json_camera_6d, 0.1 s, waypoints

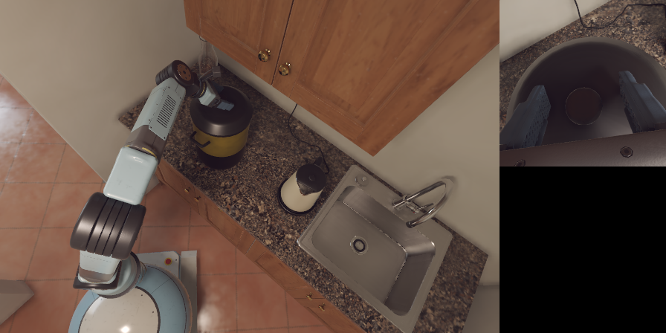R -92 -247 961, 56 3 83, 47 82 -34, 74. Camera 1123, 11 -44 -89
{"arm": {"position": [-0.092, -0.247, 0.961], "rotation": [0.684, -0.578, -0.445, 0.466, 0.816, -0.343], "gripper": 0.074}}

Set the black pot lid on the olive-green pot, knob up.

{"arm": {"position": [-0.099, -0.256, 0.942], "rotation": [0.684, -0.580, -0.443, 0.471, 0.814, -0.338], "gripper": 0.074}}
